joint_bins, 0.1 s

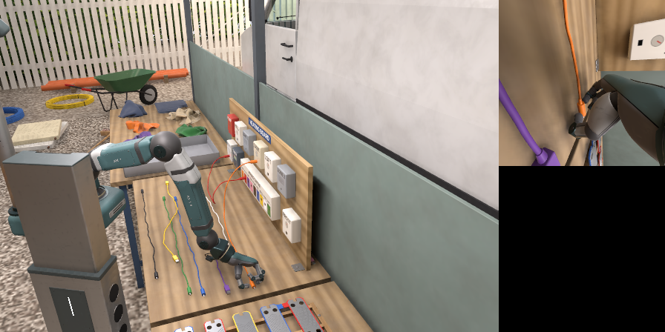R joints 92 67 101 -40 -53, 25 -599 1, -49 -39 -78, 62 -79 0, 15, tips 17 26 106, 17 68 108, 7 44 74. Torso joints 707. Base. Camera -1081 -852 964, 89 20 -40, 20 -98 -4

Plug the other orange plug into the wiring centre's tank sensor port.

128 128 128 128 128 24 128 130 128 128 126 128 128 128 128 128 128 128 128
